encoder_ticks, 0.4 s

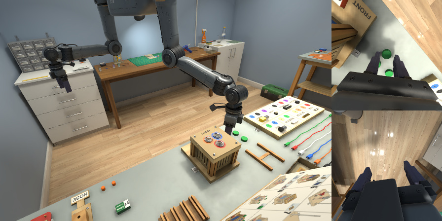R joints -5 -2 12 105 -5 -99 -8, 393 -314 173, 0 0 -100, 0 -100 0, 94. L joints -4 -2 90 80 -16 -77 28, 35 604 38, 0 -1 -100, -98 -21 0, 39. Torso joints 653. Base. Camera 663 776 565, -62 -57 -54, -65 76 -5
1987,2026,2189,3241,1993,920,1959,94,2007,2020,3071,2956,1862,1170,2369,39,653,0,0,2048

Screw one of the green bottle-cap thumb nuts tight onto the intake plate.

1987,2026,2189,3241,1993,920,1959,94,2001,2030,3059,2917,1872,1201,2368,39,653,0,0,2048
